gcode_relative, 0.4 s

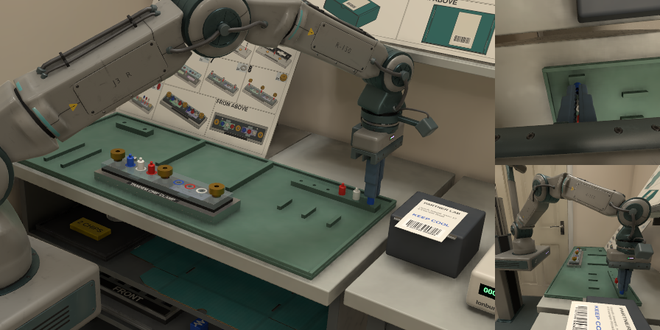R 625 -356 46, 0 -1 -100, -100 5 0, 3. Camera -497 -769 620, 78 47 -42, 53 -85 4

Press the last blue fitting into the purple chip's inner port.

G91 G1 X-0.3 Y1.6 Z34.9 A0.0 B0.0 C0.0 S0.0
